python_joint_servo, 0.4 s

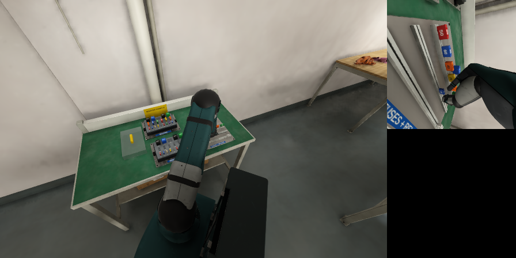R joints 85 53 105 -30 -55, 91 -628 844, -46 -46 -76, 71 -70 0, 6, tips 15 32 125, 16 61 125, 6 44 74. Torso joints 666. Base. Head -68 46. Camera -30 98 1618, 26 -64 -72, -93 -38 0
arm.servo_j([1.492, 0.916, 1.830, -0.518, -0.955])
arm.gripper.move(0.006)
arm.move_thumb(0.015, 0.032, 0.125)
arm.move_index(0.016, 0.061, 0.125)
arm.move_middle(0.006, 0.044, 0.074)
torso.move(0.666)
base.move(0.000, 0.000, 0.000)
head.move(-1.184, 0.804)

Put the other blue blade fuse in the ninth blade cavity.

arm.servo_j([1.491, 0.948, 1.819, -0.539, -0.954])
head.move(-1.182, 0.804)
